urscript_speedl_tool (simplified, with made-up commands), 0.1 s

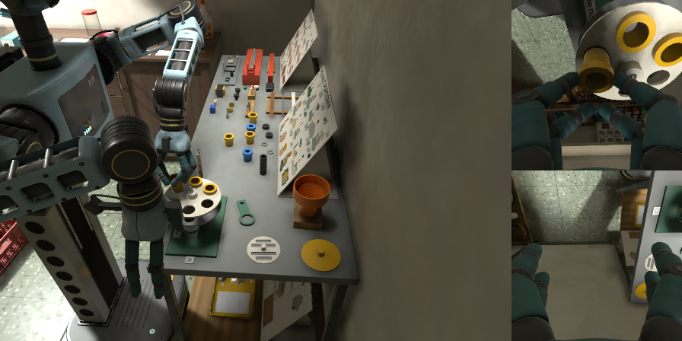R -162 484 359, 0 100 0, 6 0 100, 112, tips 19 -66 131, 19 66 131, -19 66 131, -19 -66 131. L -210 587 668, -7 94 -34, 98 0 -19, 32, tips 19 23 131, 19 -25 131, -19 -9 127, -19 9 127. Base. Camera 1631, 0 64 77, 100 0 0

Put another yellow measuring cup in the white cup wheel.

right: speedl(in_tool([0.000, 0.000, 0.000, 0.00, 0.00, 0.00]), a=5)
right: rq_move(0)
right: set_thumb([0.000, 0.000, 0.000])
right: set_index([0.000, 0.000, 0.000])
right: set_middle([0.000, 0.000, 0.000])
right: set_ring([0.000, 0.000, 0.000])
left: speedl(in_tool([0.005, -0.003, 0.016, 0.00, 0.00, 0.00]), a=5)
left: rq_move(216)
left: set_thumb([0.000, 0.000, 0.000])
left: set_index([0.000, 0.000, 0.000])
left: set_middle([0.000, 0.000, 0.000])
left: set_ring([0.000, 0.000, 0.000])
set_base([0.000, 0.000, 0.00])
